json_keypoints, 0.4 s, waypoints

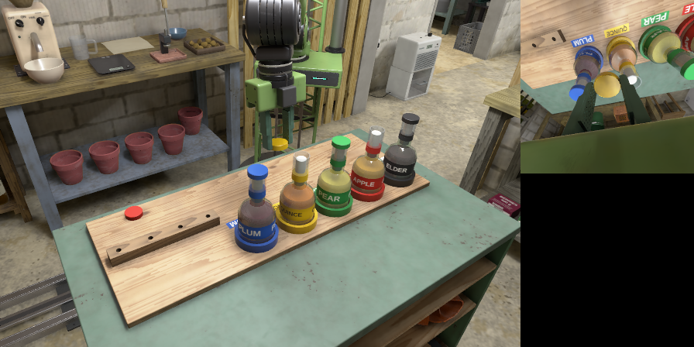R 1034 61 217, 12 9 -99, -66 75 -1, 39. Base. Camera 1735 123 638, -81 -11 -58, -15 99 2
{"arm": {"points": [1019.7, 49.6, 335.6, 1053.6, 38.3, 217.2, 1014.2, 82.8, 216.6]}, "base": [0.0, 0.0, 0.000]}

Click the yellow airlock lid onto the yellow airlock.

{"arm": {"points": [1008.3, 97.4, 331.6, 1031.3, 102.0, 213.4, 1017.3, 117.7, 213.2]}, "base": [0.1, -0.2, 0.000]}
